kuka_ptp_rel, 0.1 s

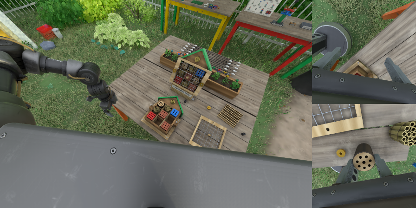R joints 34 69 -121 125 -7 -52 -51, 113 -380 90, 0 0 -100, -38 -92 0, 51. L joints 89 48 -123 121 -60 -17 72, 391 325 231, 0 0 -100, 100 7 0, 110. Torso joints 910. Base. Camera 115 8 847, 48 6 -88, 12 -99 0

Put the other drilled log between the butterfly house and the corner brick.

R: PTP_REL {A1 0.61, A2 1.08, A3 0.18, A4 1.53, A5 -1.19, A6 -0.45, A7 0.43}
R: GRIP(40.8)
L: PTP_REL {A1 0.00, A2 -0.05, A3 0.01, A4 -0.04, A5 -0.02, A6 0.03, A7 0.02}
